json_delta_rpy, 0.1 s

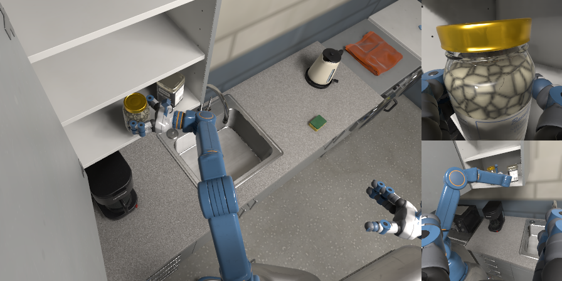R 265 -107 1718, 32 94 -12, 89 -35 -28, 115, tips 0 -72 116, 15 70 117, -15 70 117. L 509 584 1590, -1 100 -1, 100 1 -1, 75, tips 0 49 116, 13 -49 117, -17 -48 117. Camera -74 383 2486, 51 -4 -86, 13 -98 12

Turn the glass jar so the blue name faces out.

{"left": {"position": {"x": -0.7, "y": 1.3, "z": 1.5}, "rotation": {"roll": -0.1, "pitch": -0.1, "yaw": -2.9}, "grip": 0.52}}
